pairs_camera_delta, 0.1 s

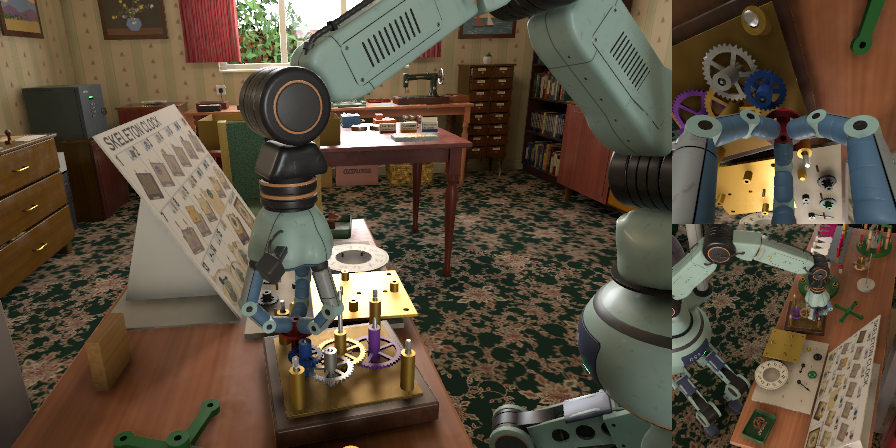R -46 120 549, 2 95 32, -80 -18 57, 8, tips 0 -13 132, 10 6 132, -10 5 132. Base. Camera 360, -2 -94 -33

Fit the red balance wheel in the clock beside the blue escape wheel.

position x=+0 y=+5 z=+1 grip=-8 thumb thumb_x=+0 thumb_y=+6 thumb_z=-4 index index_x=-10 index_y=-5 index_z=-7 middle middle_x=+10 middle_y=-7 middle_z=-8
